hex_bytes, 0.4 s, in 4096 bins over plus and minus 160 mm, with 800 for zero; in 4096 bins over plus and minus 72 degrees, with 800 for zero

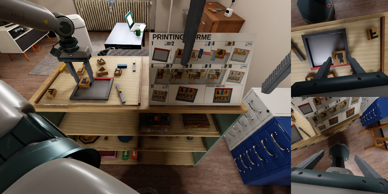R 138 138 196, 0 100 0, 83 0 -56, 128. L -308 433 521, 0 100 0, -100 0 1, 65. Base. Camera 472, 0 73 68, 100 0 0

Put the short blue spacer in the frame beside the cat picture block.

8008008008008008000007FD7F77A9800800800738800800800
